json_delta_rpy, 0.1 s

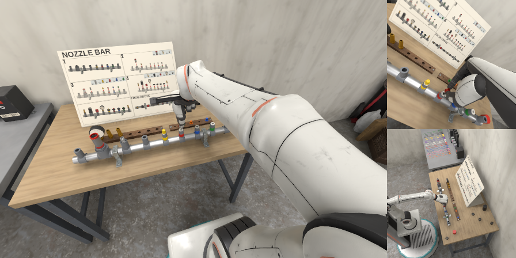R 527 45 144, 1 0 -100, 100 -1 1, 0, tips 22 50 176, 23 79 178, 9 64 90, -14 60 80, -31 60 72. Base. Camera 19 134 597, 69 -20 -70, -28 -96 0

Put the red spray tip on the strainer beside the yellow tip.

{"arm": {"position": {"x": -0.2, "y": -0.2, "z": -0.6}}}
